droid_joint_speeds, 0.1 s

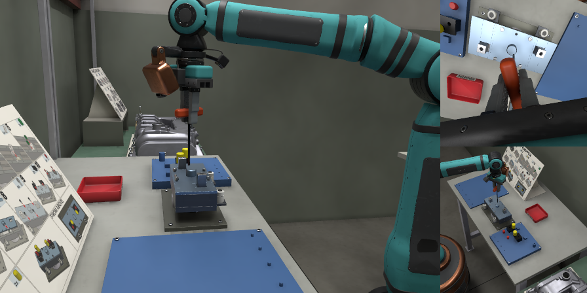R joints 6 -6 90 0 96 -52, 581 -57 1115, 0 0 -100, -72 70 0, 17. Camera 450 753 1241, 7 -97 -23, -100 -8 3

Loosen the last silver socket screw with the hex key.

[0.07, -0.02, 0.01, -0.01, 0.02, 2.04, 1.00]
